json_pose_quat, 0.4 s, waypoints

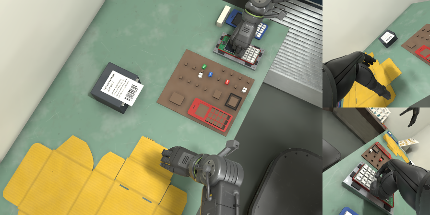R 506 -258 823, 1 9 -100, 3 100 9, 4, tips 15 27 90, 16 50 92, 5 37 58, -8 34 51, -18 33 47. L 484 176 1011, 0 0 -100, -100 0 0, 81, tips 13 10 103, 18 -89 104, 3 -90 105, -11 -90 102, -24 -88 86. Camera 378 309 2010, 22 -22 -95, -88 -47 -9
{"right": {"position": [0.506, -0.258, 0.823], "rotation": [0.005, 0.013, 0.999, 0.043], "gripper": 0.004, "thumb": [0.015, 0.027, 0.090], "index": [0.016, 0.050, 0.092], "middle": [0.005, 0.037, 0.058], "ring": [-0.008, 0.034, 0.051], "little": [-0.018, 0.033, 0.047]}, "left": {"position": [0.484, 0.176, 1.011], "rotation": [0.001, 0.707, -0.707, -0.001], "gripper": 0.081, "thumb": [0.013, 0.010, 0.103], "index": [0.018, -0.089, 0.104], "middle": [0.003, -0.090, 0.105], "ring": [-0.011, -0.090, 0.102], "little": [-0.024, -0.088, 0.086]}}

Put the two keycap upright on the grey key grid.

{"right": {"gripper": 0.008, "thumb": [0.015, 0.024, 0.091], "index": [0.016, 0.053, 0.092], "middle": [0.006, 0.037, 0.057]}}
